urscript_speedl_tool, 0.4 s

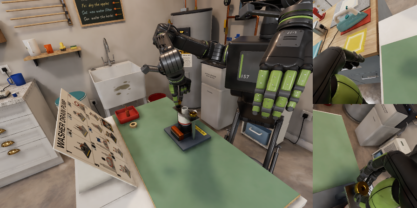R 50 334 601, 1 100 -2, 32 1 95, 18, tips 16 30 124, 24 62 126, 5 64 125, -10 43 56, -22 42 51. L 221 192 316, 0 100 0, 65 0 76, 96, tips 15 12 123, 21 -106 124, 4 -106 125, -13 -107 122, -28 -104 102. Base. Camera 496, -6 49 87, 99 12 0

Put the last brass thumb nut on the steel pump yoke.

speedl(in_tool([0.002, 0.001, 0.005, 0.00, 0.00, 0.37]), a=5) # right
rq_move(245) # right
set_thumb([0.000, 0.000, 0.000]) # right
set_index([0.000, 0.000, 0.000]) # right
set_middle([0.000, 0.000, 0.000]) # right
set_ring([0.000, 0.000, 0.000]) # right
set_little([0.000, 0.000, 0.000]) # right
speedl(in_tool([-0.001, 0.000, 0.000, 0.00, 0.00, 0.00]), a=5) # left
rq_move(0) # left
set_thumb([0.000, 0.000, 0.000]) # left
set_index([0.000, 0.000, 0.000]) # left
set_middle([0.000, 0.000, 0.000]) # left
set_ring([0.000, 0.000, 0.000]) # left
set_little([0.000, 0.000, 0.000]) # left
set_base([0.000, 0.000, 0.000])
